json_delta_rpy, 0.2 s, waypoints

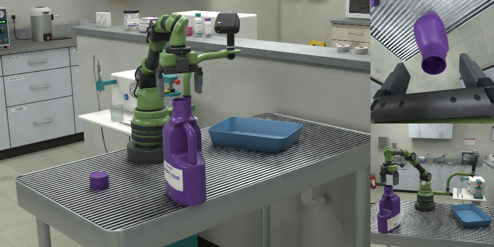R 358 -163 308, 0 0 -100, 41 91 0, 94. Camera 1646 -1213 649, -75 62 -25, 64 76 -3

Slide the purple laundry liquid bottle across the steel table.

{"arm": {"position": {"x": 0.5, "y": -0.1, "z": -0.4}, "rotation": {"roll": -0.4, "pitch": 0.1, "yaw": -0.4}}}
